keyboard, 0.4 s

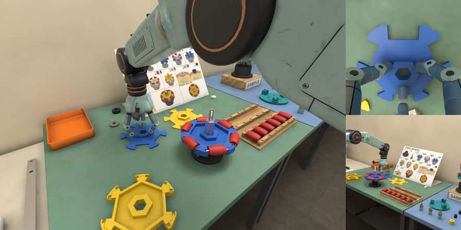R -116 356 489, 0 100 0, -91 0 42, 43, tips 0 -30 146, 26 15 146, -25 14 146. Base. Camera 376, -1 51 86, 100 2 0

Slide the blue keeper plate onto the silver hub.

> r56 x15
